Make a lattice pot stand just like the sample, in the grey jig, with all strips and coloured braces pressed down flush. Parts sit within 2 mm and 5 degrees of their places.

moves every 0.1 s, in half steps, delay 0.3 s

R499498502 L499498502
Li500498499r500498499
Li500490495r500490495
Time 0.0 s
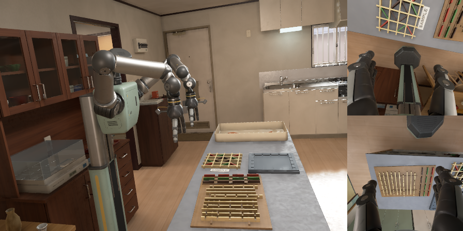C512 R494587570499600500516500599126t500425645i523574647m500574647r477574647e427495543 L519597668500600500484500401126t500576645i523426647m500426647r477426647e497504737

Li500486493r500486493
Li500480489r500480489
Li500485491r500485491
Li500487491r500487491
Li500490492r500490492
hold
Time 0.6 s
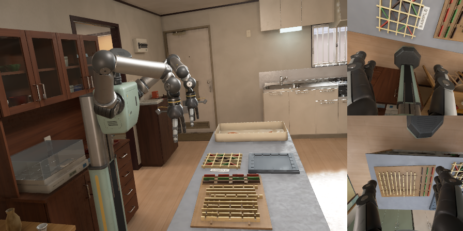C512 R494587570499600500516500599126t500425645i523574647m500574647r477574647e427495543 L519597668500600500484500401126t500576645i523407637m500426647r477407637e497504737

hold
Lt500496500i500499499m500504500r500499499
L497496503t500493500m500507500
Lt500490500m500510500
Lt500489500m500510500
Lt500490500m500511500
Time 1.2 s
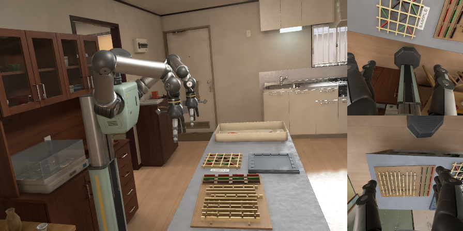C512 R494587570499600500516500599126t500425645i523574647m500574647r477574647e427495543 L519597668500600500484500401126t500574645i523398629m500428647r477398629e497504737

Lt500492500m500511500
Lt500494500m500511500
Lt500495500m500511500
Lt500494499m500511500
L497496503t500493499m500511500
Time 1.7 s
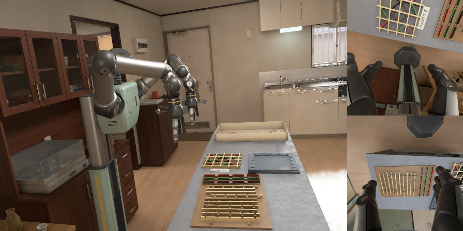C512 R494587570499600500516500599126t500425645i523574647m500574647r477574647e427495543 L519596668500600500484500401098t500560646i523398629m500445647r477398629e497504737

L495496504t500492499m500511500
Lt500491500m500512500
Lt500491500m500512500
L499500502t500491500m500512500
Lt500491500m500512500
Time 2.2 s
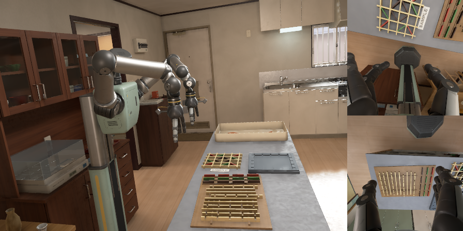C512 R494587570499600500516500599126t500425645i523574647m500574647r477574647e427495543 L518596669500600500484500401073t500551645i523398629m500461647r477398629e497504738

R497490503e504492501 L499490502t500491500m500512500e501492498
R497476503e504476501 L499476502t500490500m500512500e501478498
R497464503e505466503 L497466503t500489500m500506500e501468498
R497468503e505470503 L497470503t500488500m500506500e502472499
R499482502e507482502 L497482503t500488500e501486498
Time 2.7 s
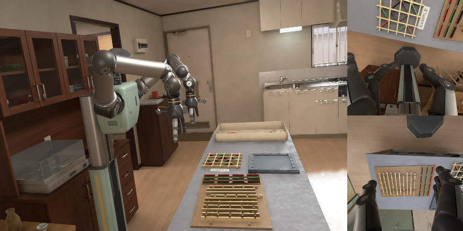C512 R494586570499600500516500599126t500425645i523574647m500574647r477574647e426493543 L518595669500600500484500401044t500539645i523398629m500478647r477398629e497501738

R498494501 Lt500487500
Lt500487500
Lt500495499i500501501m500509497r500501501
Lt500499500i500499500m500501500r500499500
Lt500498500
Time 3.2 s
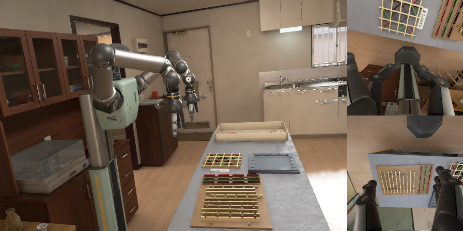C512 R494581570499600500516500599126t500425645i523574647m500574647r477574647e427489543 L518590669500600500484500401021t500524645i523398629m500485647r477398629e497498738

Lt500494498i500501501m500505498r500501501 B501500497
Lt500499500i500501500m500498500r500501500 B502501491
Lt500498500 B503503482
Li500498498r500498498 B505504474
B507504465
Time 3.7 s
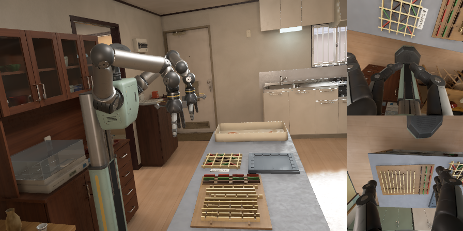C512 R493580569499600500516500599126t500425645i523574647m500574647r477574647e425489543 L518590668500600500483500401009t500517644i523398630m500490646r477398630e498498737

R499498502 Lt500499500 B509505458
B510506450
B511507445
B512507439
B514508433
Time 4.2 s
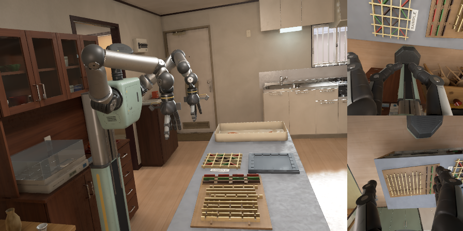C512 R484580559499600500529500596126t500425645i523574647m500574647r477574647e412489542 L522590654500600500471500404012t500516645i523399631m500486646r477399631e511498724

B515509429
B515509425
B516509422
B516509421
B517509418
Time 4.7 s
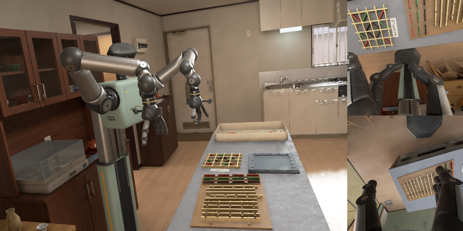C512 R463580544500600501552500586126t500425645i523574647m500574647r477574647e387489545 L522590626500600500448500415012t500516645i523399631m500486646r477399631e530498695

B517509418
B517510419
B516510421
B516509424
B515508427
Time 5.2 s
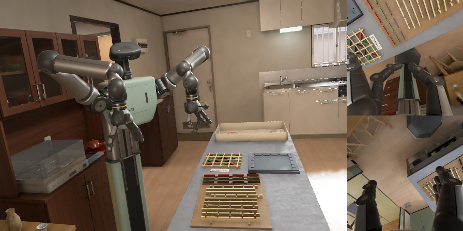C512 R432580533500600501575500566126t500425645i523574647m500574647r477574647e360489557 L514590593500600500424500435012t500516645i523399631m500486646r477399631e542498656

B514508432
B513508437
B511507442
B510506449
B509505456
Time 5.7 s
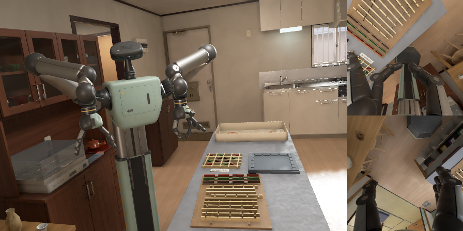C512 R402581531500600501591500542126t500425645i523574647m500574647r477574647e341489574 L498590567500600500409500458012t500516645i523399631m500486646r477399631e543498620

B507505464
B506504471
B504503479
B502501488
hold
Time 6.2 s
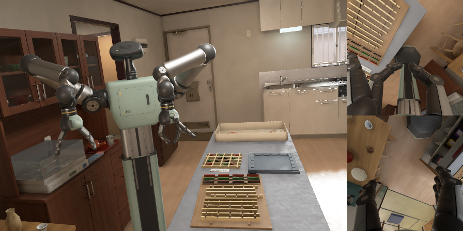C512 R384581535500600501597500526126t500425645i523574647m500574647r477574647e331489586 L484590553500600500403500475012t500516645i523399631m500486646r477399631e538498600

hold
hold
hold
L506502505500492500500
L510504505500484500500
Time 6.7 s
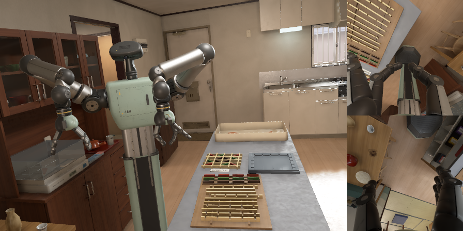C512 R381580536500600501597500523126t500425645i523574647m500574647r477574647e330489588 L482590551500600500403500478012t500516645i523399631m500486646r477399631e537498597

L517508507500474500500e509504503
L522512510499464498500e507494508
L527516513499450498500e511500509
L531520514500442500500e521514506
L534522517502438499500
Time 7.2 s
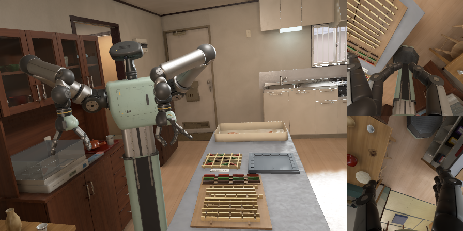C512 R381581535500600501597500523126t500425645i523574647m500574647r477574647e330489588 L484591552500600500407500463012t500516645i523399631m500486646r477399631e539498598

L536522514501438498500
L536522514501436498500
L534522517502436499500
L534522517500436500500
L534522515500436500500e526520511
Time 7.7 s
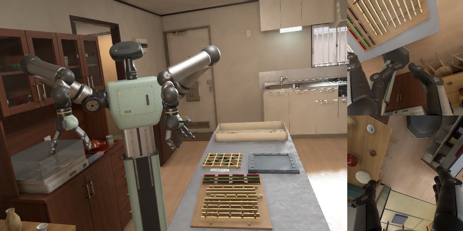C512 R381580536500600501597500523126t500425645i523574647m500574647r477574647e330489588 L493597555501600502442502419012t500516645i523399631m500486646r477399631e546503600

L536522514502436499500
L536520516502436499500
L536522516502434499500
L536522514502436499500
L536522514502436499500
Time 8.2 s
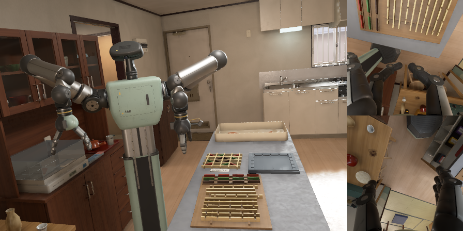C512 R381580536500600501597500523126t500425645i523574647m500574647r477574647e330489588 L502604558499600503499503400012t500516645i523399631m500486646r477399631e555509604

L534522517500436500500e525522520
L534522515500436500500e525520522
L534522515501436502500e526524523
L534522517502436501500
L536522516502436499500
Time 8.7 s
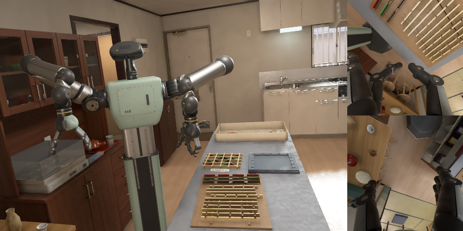C512 R381580536500600501597500523126t500425645i523574647m500574647r477574647e330489588 L512610562497600504558505418012t500516645i523399631m500486646r477399631e563516610

L534522515500436500500
L534522515501434502500
L534522515499436502500
L534522517498438501500e521516533
L534522517500436500500
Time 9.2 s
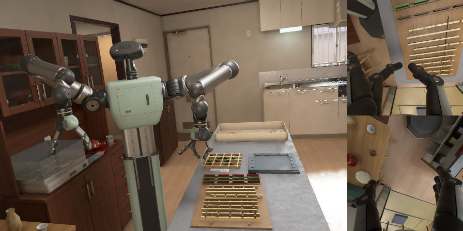C512 R381580536500600501597500523126t500425645i523574647m500574647r477574647e330489588 L521617565494600502594507467012t500516645i523399631m500486646r477399631e571524619

L534520515500436500500
L532522515501436502500
L532522515499436502500
L534520515498438501500
L532520517498436501500
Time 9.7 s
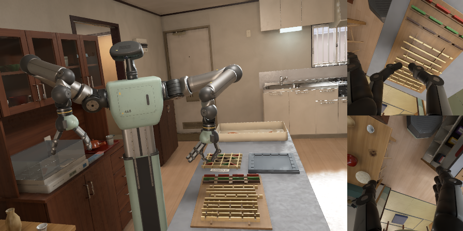C512 R381580536500600501597500523126t500425645i523574647m500574647r477574647e330489588 L531623569492600498596508528012t500516645i523399631m500486646r477399631e577530629

L532522515498436501500
L532522515498438501500
L529520514498442501500
L527516513498446501500
L522514510499456498500
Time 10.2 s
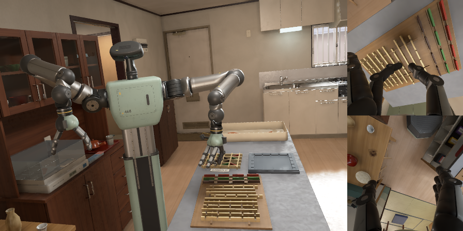C512 R381580536500600501597500523126t500425645i523574647m500574647r477574647e330489588 L540629572494599492562510578012t500516645i523399631m500486646r477399631e581536638

L517512509499466498500
L511508507500478500500
L506502505500486500500
L501500504
L499500502498498501500
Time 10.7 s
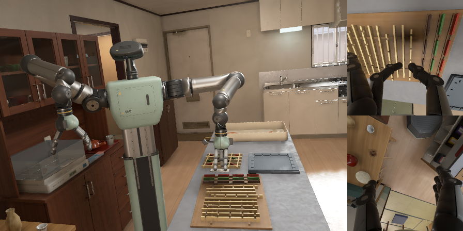C512 R381580536500600501597500523126t500425645i523574647m500574647r477574647e330489588 L546634575497599490524511596012t500516645i523399631m500486646r477399631e582539643

L499498502
L499498502500500500500
hold
hold
hold
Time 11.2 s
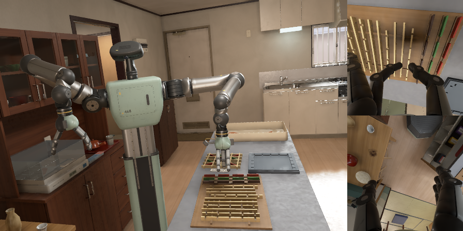C512 R381580536500600501597500523126t500425645i523574647m500574647r477574647e330489588 L547634575497599489520511597012t500516645i523399631m500486646r477399631e582539644

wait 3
L498496501
hold
L498498501
hold
hold
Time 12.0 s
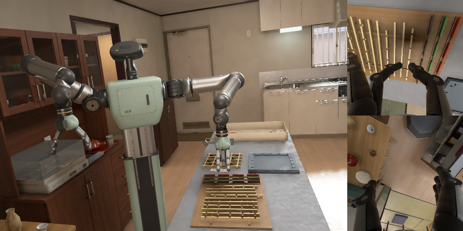C512 R381580536500600501597500523126t500425645i523574647m500574647r477574647e330489588 L547634575497599489520511597012t500516645i523399631m500486646r477399631e582539643

L499512504
L500528506
L502548508e500512494
L505564509498502501500e500516492
L503566510e498520488
L503558510e500518492
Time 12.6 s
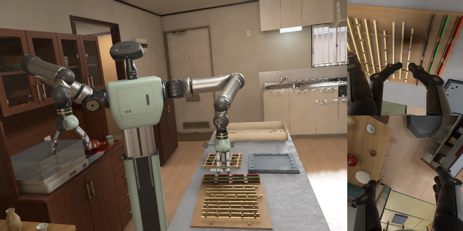C512 R381580536500600501597500523126t500425645i523574647m500574647r477574647e330489588 L547640575497599489520511597012t500516645i523399631m500486646r477399631e582541643

L502542508e500514494
L500526506e501508496
L499512504
hold
hold
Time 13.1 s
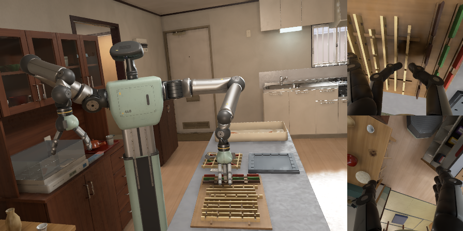C512 R381580536500600501597500523126t500425645i523574647m500574647r477574647e330489588 L548654577497599489521512597012t500516645i523399631m500486646r477399631e582545641

hold
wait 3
L499508502498500499500
L500518500
L500522500
L499520502
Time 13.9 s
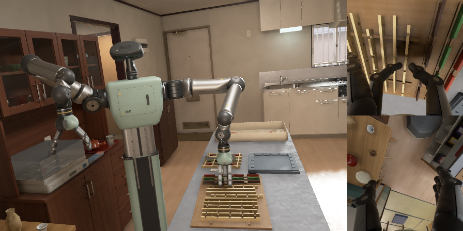C512 R381580536500600501597500523126t500425645i523574647m500574647r477574647e330489588 L548656577497599488521512597012t500516645i523399631m500486646r477399631e582546641

L499516502
L499512502t500499500i500498498m500501500r500498498
L499508502t500495500m500504500
hold
Li500498498m500504500r500498498
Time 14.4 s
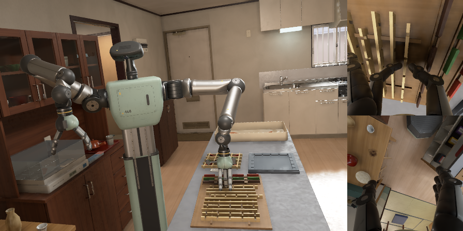C512 R381580536500600501597500523126t500425645i523574647m500574647r477574647e330489588 L548661577497599488521513597012t500516645i523399631m500486646r477399631e581548639

Lt500495500m500504500
Lt500495500m500505500
Lt500496498i500498498m500506497r500498498
Lt500490495i500501500m500518491r500501500
L500486500t500483490i500503503m500528483r500503503
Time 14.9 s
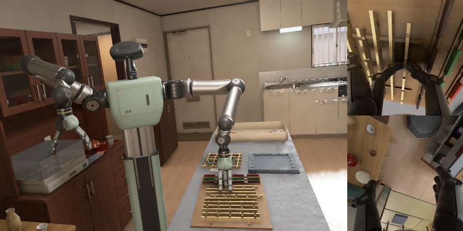C512 R381580536500600501597500523126t500425645i523574647m500574647r477574647e330489588 L548661577497599488521513597003t500511645i523400631m500490647r477400631e581548639

L501470502t500481489i500506504m500529482r500506504
L512454511t500481490i500505504m500529482r500506504
L527444521i500506504r500506504
L556456541500502500500i500507504r500507504
L586474562500504500500i500505503r500507504
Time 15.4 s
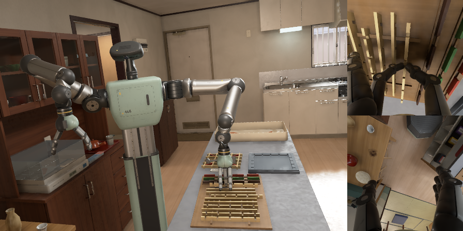C512 R381580535500600501597500523126t500425645i523574647m500574647r477574647e330489588 L549656577497599487521513597000t500509644i523406636m500492646r477407637e582546642

L599490572i500506504r500507504
L606496574502502499500i500507504r500507504
L606500573502504499500i500505503r500507504
L603500571
L601498572499502498500i500502501r500504502e484512563
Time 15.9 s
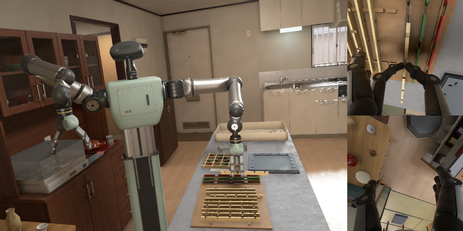C512 R381580536500600501597500523126t500425645i523574647m500574647r477574647e330489588 L572649593497599488523513596000t500509644i523415642m500492646r477416642e583547668

L602498574499504498500e485514555
L594498570
L586500562501502498500
L567504549501502498500
L551510537
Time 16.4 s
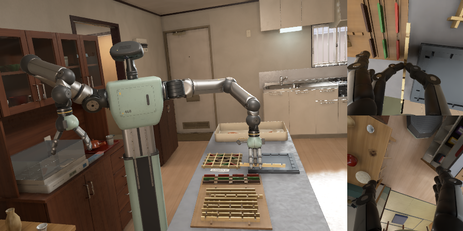C512 R381580536500600501597500523126t500425645i523574647m500574647r477574647e331489588 L601649612497599487526513596000t500509644i523419644m500492646r477422645e579550685

L532514522
L514516512
L504510505
L499500502
hold
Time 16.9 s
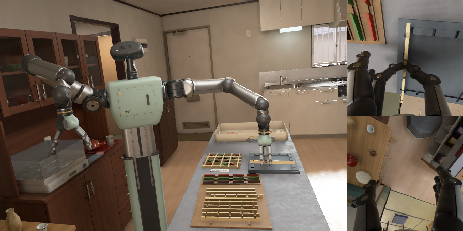C512 R382580536500600501597500523126t500425645i523574647m500574647r477574647e331489588 L613653621497599488527512595000t500509644i523419644m500492646r477422645e579549686

hold
hold
L498498501
L498498499
hold
hold
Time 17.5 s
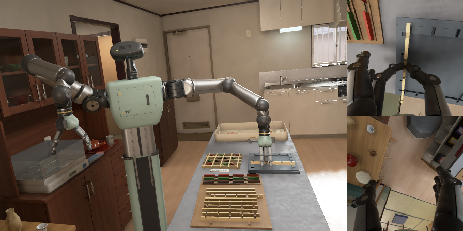C512 R382580536500600501597500523126t500425645i523574647m500574647r477574647e331489588 L613654621498599488527512595000t500509644i523419644m500492646r477422645e579549686

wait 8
L497500503
L497504505
L499508504498502501500
L499508504
L499508504
L499508502
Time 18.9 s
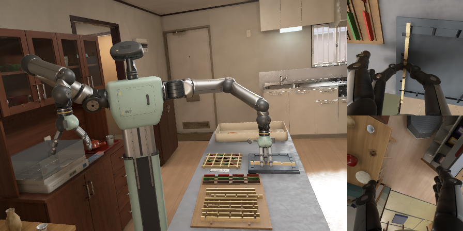C512 R382580536500600501597500523126t500425645i523574647m500574647r477574647e331489588 L613655621498599488527512595000t500509644i523419644m500492646r477422645e579549685

L498506501
L499504502
L499502504
L500502506
L499502504
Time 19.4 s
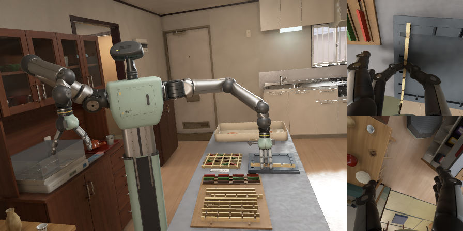C512 R382580536500600501597500523126t500425645i523574647m500574647r477574647e331489588 L614657621497599487528513595000t500509644i523419644m500492646r477422645e579549685

L498500501
L499500498
L501502498498498501500
L501504502494498500500
L499504504491500497500
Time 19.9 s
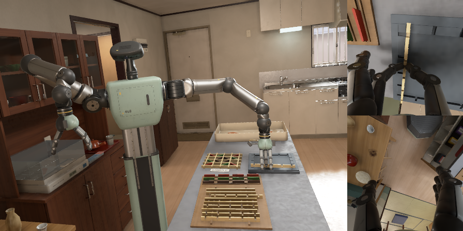C512 R382580536500600501597500523126t500425645i523574647m500574647r477574647e331489588 L614658622497599487528513595000t500509644i523419644m500492646r477422645e580549684

L497504503491500497500t500483491i500501500m500530482
L497504503494500500500
hold
Li500502501
hold
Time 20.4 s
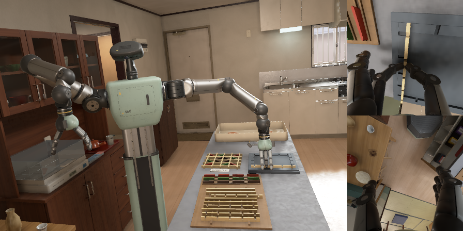C512 R381580536500600501597500523126t500425645i523574647m500574647r477574647e331489588 L614660622498598481527519594000t500509644i523420644m500492646r477422645e578549687

hold
Lt500488495m500520490
Lt500497499i500499500m500505498
L498496501t500501500i500499499m500499500
hold
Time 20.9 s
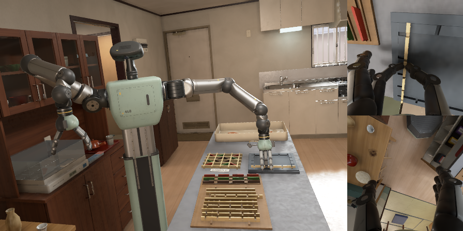C512 R381580536500600501597500523126t500425645i523574647m500574647r477574647e331489588 L614660622498598481527519594000t500509644i523422645m500492646r477422645e578549687

L498498501t500501500
Lm500500499
Lt500503499m500498499
hold
hold
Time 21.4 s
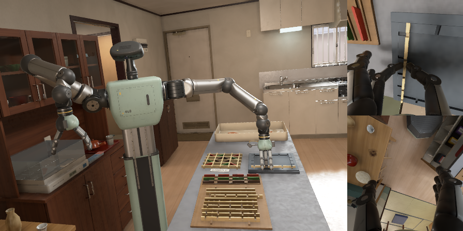C512 R382580536500600501597500523126t500425645i523574647m500574647r477574647e331489588 L614660621498598481528519594004t500511644i523421644m500489646r477422645e578549687

Lt500502500i500491496r500491495
Lt500502501i500484491m500499501r500486492
L498488501i500484490m500499501r500484491
L498474501i500488491m500499501r500485490
L489460491i500490492r500489491
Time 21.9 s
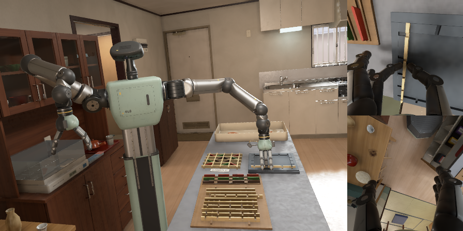C512 R382580536500600501597500523126t500425645i523574647m500574647r477574647e331489588 L614660622498598481528519594009t500514644i523417643m500488646r477418643e578549687

L475452474r500494495
L457462446502498499500
L437482417504498499500i500498498
L426494399504500499500r500496497
L423498396504498501500i500499499
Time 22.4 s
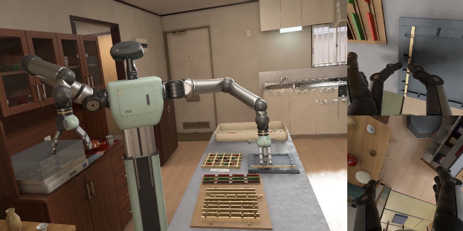C512 R382580536500600501597500523126t500425645i523574647m500574647r477574647e331489588 L611652617498598481527519594011t500515644i523399630m500486647r477402633e578549688

L421498397504498501500
L421498397504498499500
L421496397504498499500
L421496398504498501500e498488377
L420496395e488486372
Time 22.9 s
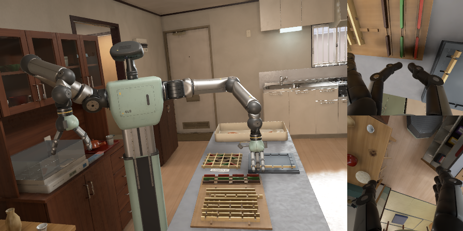C512 R382580535500600501597500523126t500425645i523574647m500574647r477574647e331489588 L590651589499599485526515595011t500515645i523398629m500486647r477398630e583547664

L422496394504500499500
L421498397504498499500
L418498393504498501500
L421498397e446502378
L423496398502498499500
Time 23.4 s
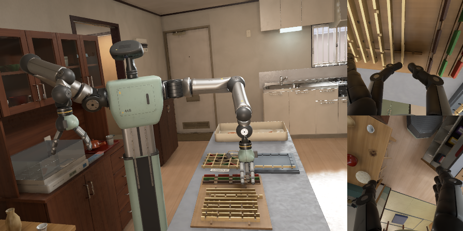C512 R381580536500600501597500523126t500425645i523574647m500574647r477574647e330488587 L569650561499599490524510596011t500515645i523397629m500486647r477398629e579545630

L423494398504498499500
L421498397504498499500
L424498400502498499500
L432498412502498501500
L442500426502500499500
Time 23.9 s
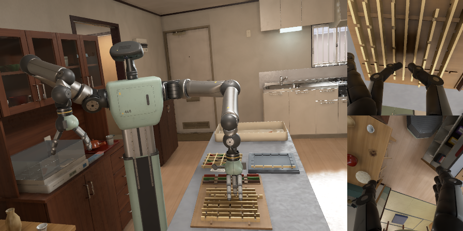C512 R381580536500600501597500523126t500425645i523574647m500574647r477574647e330489588 L547650531499600494522506597011t500515645i523397629m500486647r477398629e560547598

L453506443502500499500
L469512461
L485516479
L494514495
hold
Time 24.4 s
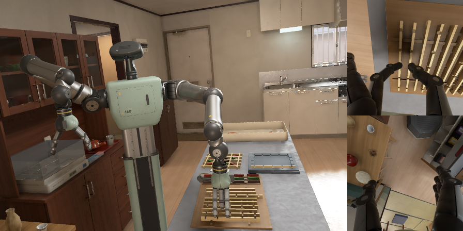C512 R381580535500600501597500523126t500425645i523574647m500574647r477574647e330489588 L531652510498600497521503598011t500515645i523397629m500486647r477398629e535552581

L501500504
hold
hold
hold
L501498504
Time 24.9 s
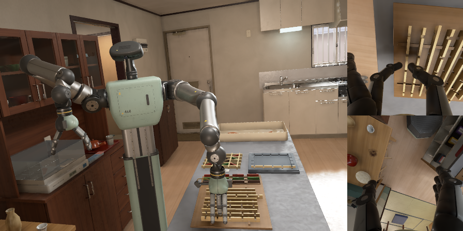C512 R381580536500600501597500523126t500425645i523574647m500574647r477574647e330489588 L529654508499600497521503598011t500515645i523397629m500486647r477398629e533554580

L504500505
hold
L502498506
hold
L499498504
hold
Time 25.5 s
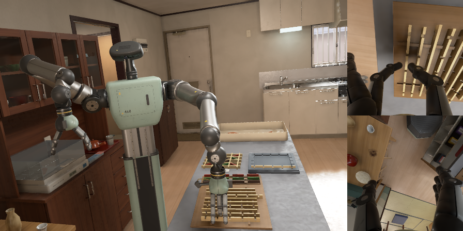C512 R381580536500600501597500523126t500425645i523574647m500574647r477574647e330489588 L530654508499600497521503598011t500515645i523397629m500486647r477398629e533554580

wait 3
L502508506
L502520506502498499500
L499524504
L499522504
L501516504
